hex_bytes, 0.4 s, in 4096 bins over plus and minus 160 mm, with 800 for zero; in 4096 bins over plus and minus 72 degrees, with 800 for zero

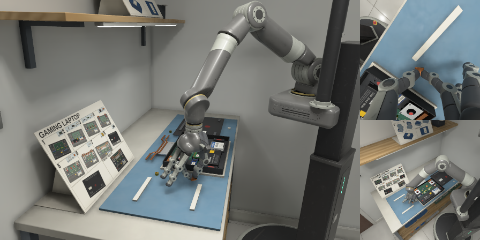R 59 541 978, 1 100 0, -90 1 -43, 1, tips 0 -12 176, 30 109 170, 0 12 179, -30 106 172. Base. Camera 593, 1 32 95, 100 -2 0

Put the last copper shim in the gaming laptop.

8017FE7D5800800800FFF8008008008007CA81F800800800800800800800800800
